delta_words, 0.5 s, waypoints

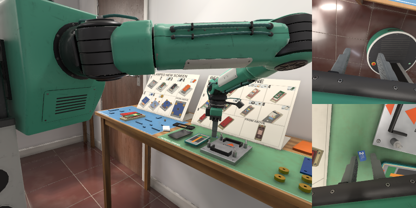R 272 284 745, 0 100 0, -37 0 -93, 27. L -401 217 988, 0 100 -1, 70 0 -72, 56. Base. Camera 305, 1 21 98, 100 -3 0

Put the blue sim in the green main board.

R right 1 down 1 away 1 close 20 L right 0 tipaway 0 B500500500
